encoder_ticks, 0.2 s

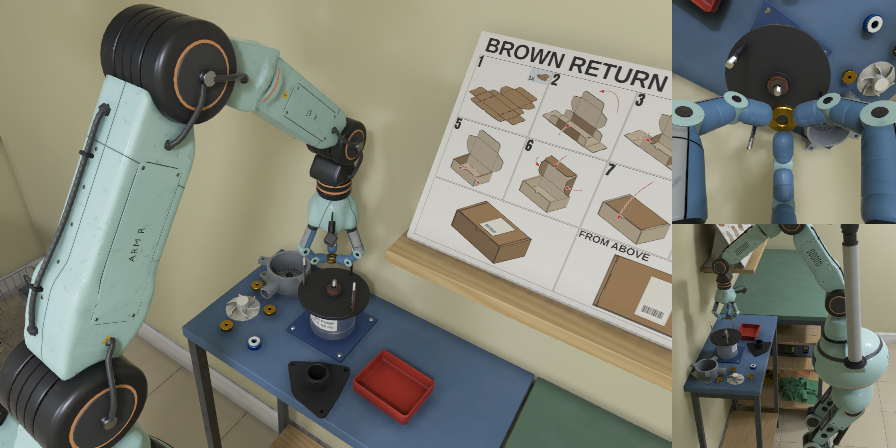R joints 1 19 105 0 50 -95, 463 -8 196, 0 0 -100, -7 100 0, 20, tips 0 -19 132, 15 8 133, -16 8 132. Torso joints 292. Base. Camera -158 -442 834, 66 46 -59, 59 -81 4
2060,2259,3240,2051,2614,965,20,0,-19,132,15,8,133,-16,8,132,292,0,0,2048

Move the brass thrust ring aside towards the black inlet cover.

2061,2237,3292,2052,2587,963,5,0,-18,131,11,7,131,-12,6,131,291,0,0,2048
